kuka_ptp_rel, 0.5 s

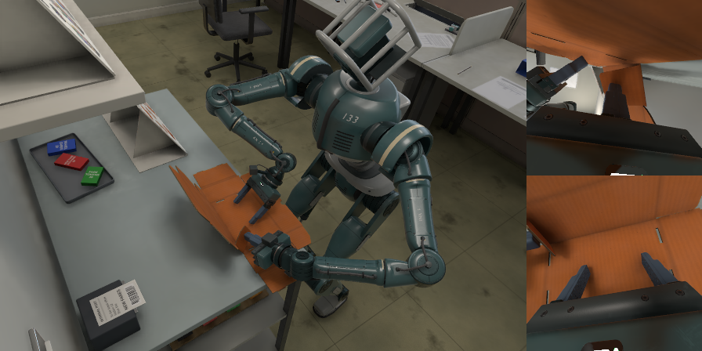R joints 86 16 -115 124 32 -92 120, 405 -34 18, 70 -2 -72, -3 -100 0, 90. L joints 51 54 -71 100 136 -35 101, 469 85 53, 18 -93 -33, 98 19 0, 0. Torso joints 324. Base. Camera 877 647 983, -44 -57 -70, -82 56 7

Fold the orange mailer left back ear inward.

R: PTP_REL {A1 0.05, A2 0.05, A3 0.22, A4 -0.12, A5 0.45, A6 0.23, A7 -0.30}
L: PTP_REL {A1 0.47, A2 -3.98, A3 -2.71, A4 -1.26, A5 -3.99, A6 6.40, A7 3.63}
L: GRIP(0.4)
